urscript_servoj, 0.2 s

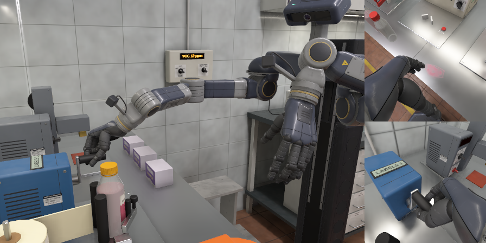R joints 4 91 -88 36 47 -67 110, 790 -108 151, 45 27 -85, 51 -86 0, 3, tips 22 34 123, 16 58 123, 6 45 62, -10 43 56, -22 42 51. L joints 67 101 -63 109 87 -99 114, 458 261 245, 17 -47 -87, -46 -82 35, 96, tips 15 12 123, 21 -106 124, 4 -106 125, -13 -107 122, -28 -104 102. Torso joints 523. Camera 900 719 492, -43 -86 -27, -90 44 0
servoj([0.0678, 1.5818, -1.5445, 0.6246, 0.8269, -1.1636, 1.9273]) # right
rq_move(248) # right
set_thumb([0.022, 0.034, 0.123]) # right
set_index([0.016, 0.058, 0.123]) # right
set_middle([0.006, 0.045, 0.062]) # right
set_ring([-0.010, 0.043, 0.056]) # right
set_little([-0.022, 0.042, 0.051]) # right
servoj([1.1725, 1.7571, -1.0943, 1.9022, 1.5171, -1.7285, 1.9865]) # left
rq_move(0) # left
set_thumb([0.015, 0.012, 0.123]) # left
set_index([0.021, -0.106, 0.124]) # left
set_middle([0.004, -0.106, 0.125]) # left
set_ring([-0.013, -0.107, 0.122]) # left
set_little([-0.028, -0.104, 0.102]) # left
set_torso([0.523])

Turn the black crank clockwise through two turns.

servoj([0.0945, 1.5819, -1.5444, 0.6496, 0.8189, -1.1674, 1.9296]) # right
rq_move(255) # right
set_thumb([0.019, 0.044, 0.120]) # right
set_index([0.019, 0.045, 0.118]) # right
servoj([1.1698, 1.7595, -1.0936, 1.9043, 1.5184, -1.7299, 1.9912]) # left
